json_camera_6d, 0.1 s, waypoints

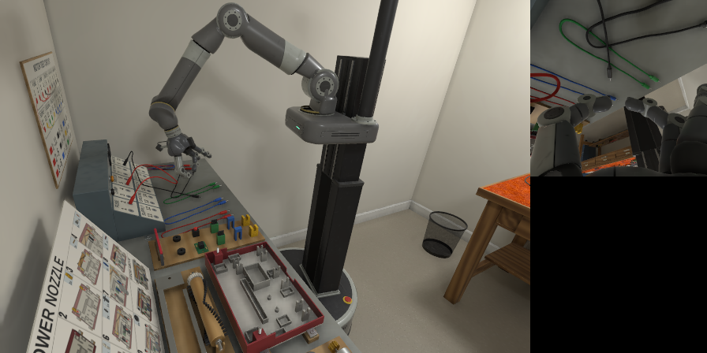R -302 -14 1162, 28 84 46, 22 -52 82, 20, tips 0 -23 158, 30 125 157, 0 21 160, -30 125 157. Base. Camera 609, 6 -90 -43
{"arm": {"position": [-0.302, -0.014, 1.162], "rotation": [-0.934, 0.129, 0.332, 0.220, -0.522, 0.824], "gripper": 0.020, "thumb": [0.000, -0.023, 0.158], "index": [0.030, 0.125, 0.157], "middle": [0.000, 0.021, 0.160], "ring": [-0.030, 0.125, 0.157]}, "base": [0.000, 0.000, 0.000]}

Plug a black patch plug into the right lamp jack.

{"arm": {"position": [-0.301, 0.000, 1.161], "rotation": [-0.898, 0.212, 0.385, 0.224, -0.533, 0.816], "gripper": 0.020, "thumb": [0.000, -0.023, 0.158], "index": [0.030, 0.125, 0.157], "middle": [0.000, 0.020, 0.160], "ring": [-0.030, 0.125, 0.157]}, "base": [0.000, 0.000, 0.001]}
